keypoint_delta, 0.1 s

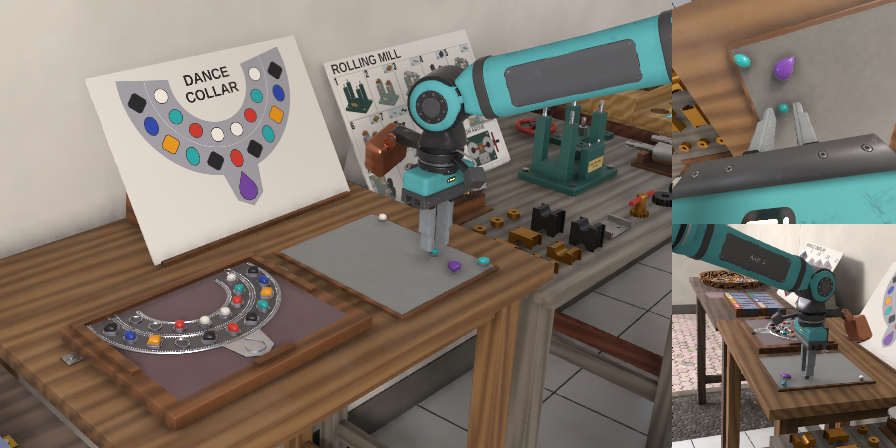R 156 594 1204, 0 100 0, -73 0 -68, 25. Camera 1450, 0 43 90, 100 -1 0

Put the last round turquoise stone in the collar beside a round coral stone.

R500511501500500500500501500
